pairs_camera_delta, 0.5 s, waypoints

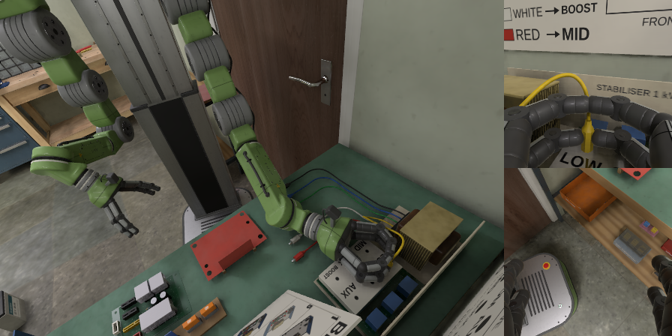R -324 124 715, 70 55 45, -14 72 -67, 126, tips 18 -74 147, 18 74 147, -18 74 147, -18 -74 147. L 273 180 460, 77 27 -58, -60 63 -50, 0, tips 18 5 129, 18 -4 129, -18 -11 130, -18 11 130. Base. Camera 560, -19 -72 -67

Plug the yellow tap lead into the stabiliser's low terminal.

R: position x=+1 y=+1 z=+0 rotation rx=+0.1 ry=-0.1 rz=+0.1 | L: position x=+0 y=+4 z=+5 rotation rx=+0.5 ry=-0.2 rz=+0.2 thumb thumb_x=+0 thumb_y=-16 thumb_z=-13 index index_x=+0 index_y=+24 index_z=-21 middle middle_x=+0 middle_y=+28 middle_z=-22 ring ring_x=+0 ring_y=-28 ring_z=-21 | base forward=+0 left=+0 turn_left=+0.0
